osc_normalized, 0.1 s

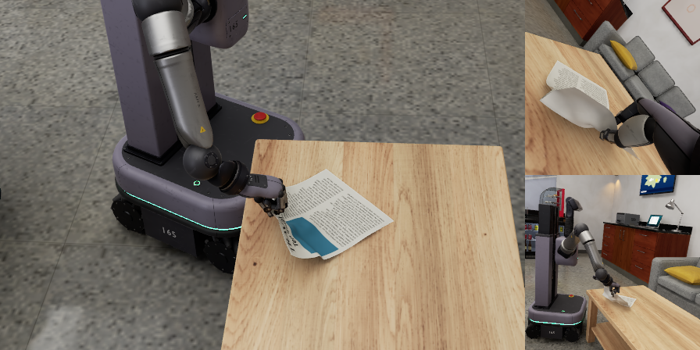R 438 -369 517, 12 12 -99, 80 58 16, 0, tips 12 34 105, 14 44 106, 5 37 58, -9 35 51. Camera 1109 -1379 1699, -42 61 -67, 85 53 -5

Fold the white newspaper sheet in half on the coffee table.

[0.013, 0.015, 0.017, -0.072, 0.076, -0.001, 1.00, 0.000, 0.000, 0.000, 0.000, 0.000, 0.000, 0.000, 0.000, 0.000, 0.000, 0.000, 0.000]
